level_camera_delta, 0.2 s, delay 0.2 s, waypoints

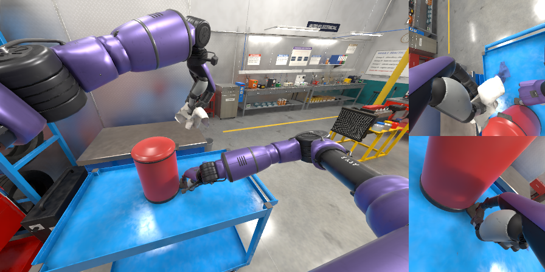R -70 759 597, -1 100 1, -46 -1 89, 0, tips 57 136 165, 50 192 212, 9 70 112, -17 65 103, -38 66 96. L -56 239 694, -43 90 -5, -58 -32 -75, 3, tips 27 -63 217, 36 -94 219, 6 -91 219, -22 -88 213, -48 -91 191. Camera 1753, 0 49 87, 100 0 0

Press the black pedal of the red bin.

R501523500499500499500t500500500i500500500m500500500r500500500l501499501 L500500501500500499497t502473491i499516494m501508496r500501500l500499500
